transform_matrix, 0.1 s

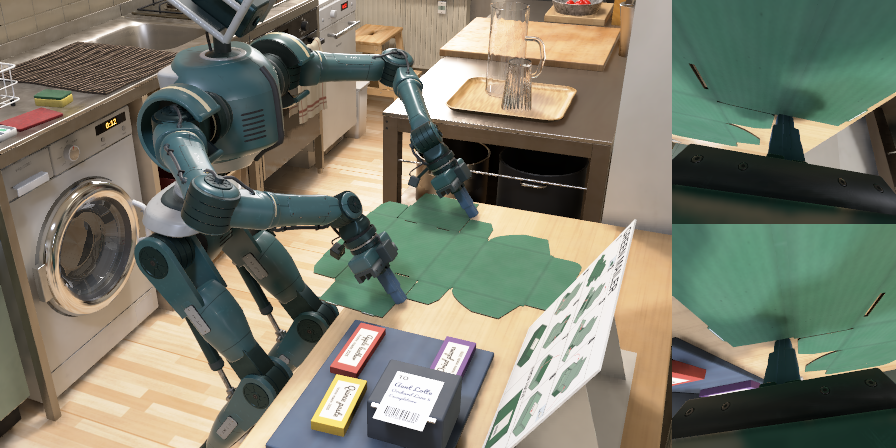R 514 -203 816, 57 -1 -82, 2 100 1, 0. L 552 204 816, 59 -5 -81, 7 100 -1, 0. Base. Camera 945 -1433 1682, -37 80 -47, 91 40 -2
right matrix: -0.822 0.021 0.569 0.514 0.022 1.000 -0.006 -0.203 -0.569 0.007 -0.822 0.816; gripper: 0.000
left matrix: -0.805 0.073 0.589 0.552 0.053 0.997 -0.050 0.204 -0.591 -0.009 -0.807 0.816; gripper: 0.000
base: 0.000 0.000 0.000

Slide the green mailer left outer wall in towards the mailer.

right matrix: -0.822 0.021 0.569 0.514 0.022 1.000 -0.006 -0.202 -0.569 0.007 -0.822 0.816
left matrix: -0.821 0.020 0.571 0.527 0.011 1.000 -0.020 0.201 -0.571 -0.010 -0.821 0.811
